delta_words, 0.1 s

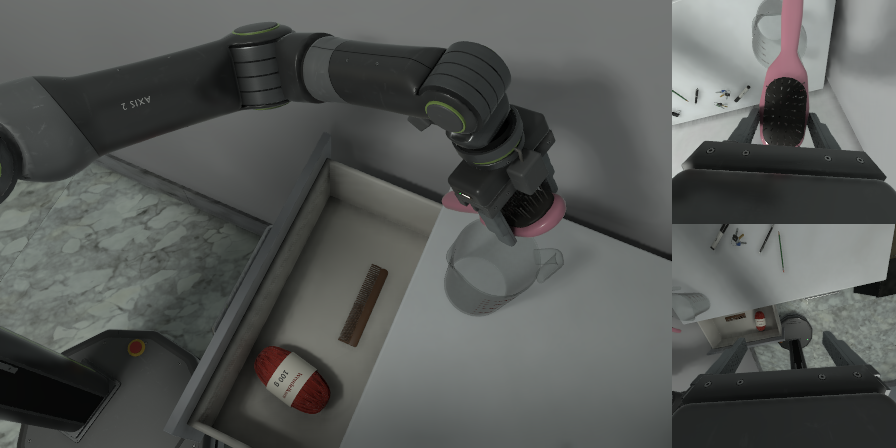R -20 452 -103, 0 100 0, -52 0 -85, 110. L 225 648 289, 50 84 -22, 64 -19 75, 69. Camera 1219, 1 92 39, 100 -1 0

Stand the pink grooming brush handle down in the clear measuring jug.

L right 35 up 13 near 9 tipnear 7 ccw 4 close 9
